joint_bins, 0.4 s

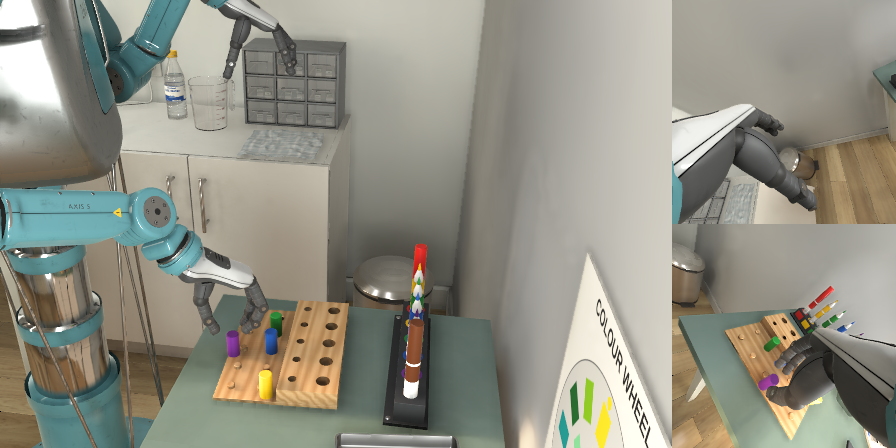R joints -30 39 -17 115 -7 -43 51, 260 -301 60, 0 0 -100, 100 -7 0, 29, tips 16 25 124, 24 69 125, 7 69 125. L joints 23 -4 -32 126 -13 -115 25, 403 71 340, 0 0 -100, -100 0 0, 96, tips 15 12 123, 21 -106 124, 4 -106 125. Torso joints 469. Base. Camera 135 -1096 630, 30 84 -45, 94 -33 2

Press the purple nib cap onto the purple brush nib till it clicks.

132 122 125 114 124 137 127 78 128 128 128 128 128 128 128 128 128 128 128 128 128 128 128 128 255 128 128 128 128 128 128 128 128 128 128 128 128 128
